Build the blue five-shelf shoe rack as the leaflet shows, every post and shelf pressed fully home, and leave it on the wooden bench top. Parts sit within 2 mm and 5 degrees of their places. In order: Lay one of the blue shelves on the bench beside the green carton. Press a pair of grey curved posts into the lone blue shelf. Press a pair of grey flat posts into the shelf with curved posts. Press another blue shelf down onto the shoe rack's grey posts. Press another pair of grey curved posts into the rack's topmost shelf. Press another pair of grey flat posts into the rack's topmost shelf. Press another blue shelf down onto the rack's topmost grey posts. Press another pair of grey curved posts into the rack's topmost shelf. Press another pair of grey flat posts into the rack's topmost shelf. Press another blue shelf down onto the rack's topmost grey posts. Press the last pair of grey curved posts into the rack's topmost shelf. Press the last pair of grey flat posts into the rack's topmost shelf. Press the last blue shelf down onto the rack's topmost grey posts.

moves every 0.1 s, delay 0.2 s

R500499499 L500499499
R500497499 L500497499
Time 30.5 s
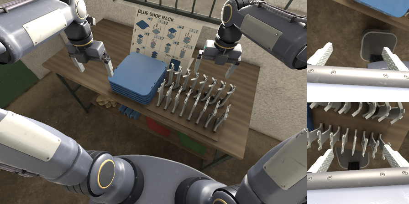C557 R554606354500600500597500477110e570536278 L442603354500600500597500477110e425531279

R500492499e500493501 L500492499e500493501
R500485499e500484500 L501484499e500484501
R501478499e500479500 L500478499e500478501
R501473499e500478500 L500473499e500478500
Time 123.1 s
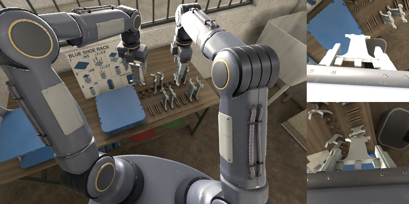C557 R524620377501600500512500401074e538549300 L472620374501600500599499486075e436537306

R471487479500510500500 L458487496500460500500
R471488477500510500500 L457487495500459501500
R471488477500510500500 L458487495500459501500
R470487477500510500500 L458487494500459500500
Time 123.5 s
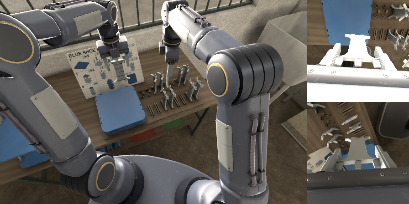C557 R511614369500600500497500400074e533544293 L454614373500600500589500545075e432535299

R470488477499509500500 L458488494500460500500
R472489478500508500500 L461488494500463501500
R478491482500507500500 L468490495500470501500
R485493487500505501500 L478493496500479500500
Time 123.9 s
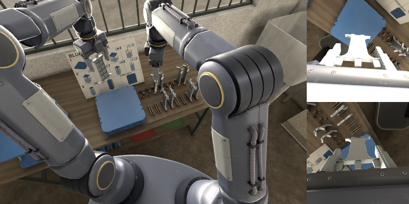C557 R498609360500600500483500401074e527542287 L435609372500600500547500588075e430534294

R493496493500503501500 L489496497500489500500
hold
hold
R501499499 L501499499
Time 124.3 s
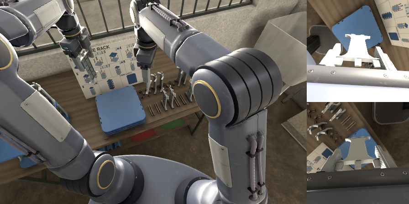C557 R492607356500600500477500403074e525541285 L427607371500600500523500597075e429534293

hold
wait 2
L502499498
hold
hold
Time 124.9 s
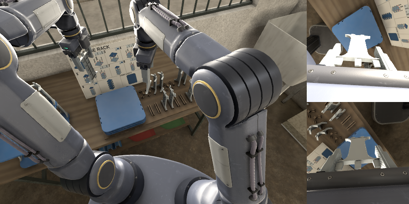C557 R492607356500600500477500403074e525541285 L427607371500600500523500597075e429534293

hold
B499502503
B498508512
B495517526
L498499499 B492526539
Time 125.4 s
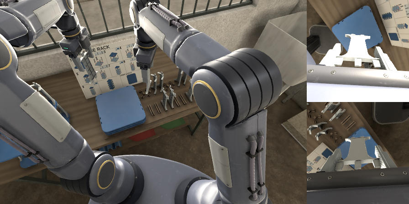C557 R492607356500600500477500403074e524541285 L427607370500600500523500597075e427534293

R497500498500500499500 B488533552
B486539561
B485544568
B483547574
